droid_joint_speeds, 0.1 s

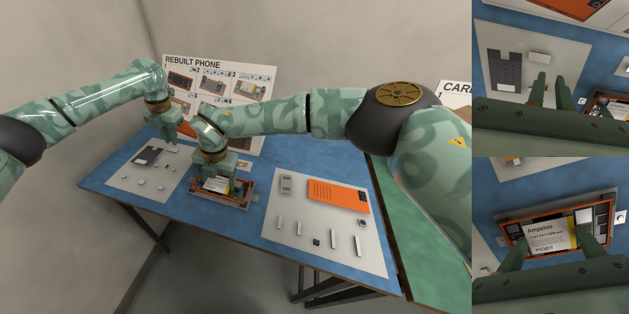R joints 108 -11 -113 72 -99 83 -115, 472 105 29, 1 0 -100, -18 -98 0, 78. L joints 91 41 -78 76 121 -116 -119, 592 288 73, -1 0 -100, -21 -98 0, 18. Torso joints 271. Base. Head 8 46. Camera 174 11 455, 69 9 -72, 13 -99 0

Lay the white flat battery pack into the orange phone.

[0.01, -0.02, 0.00, 0.01, -0.01, 0.01, 0.02, 0.32, -0.15, 0.66, -0.04, 1.14, 0.03, 0.12, 0.42, 0.84, 0.000, 0.000, 0.000, 0.00, 0.00, 0.00]
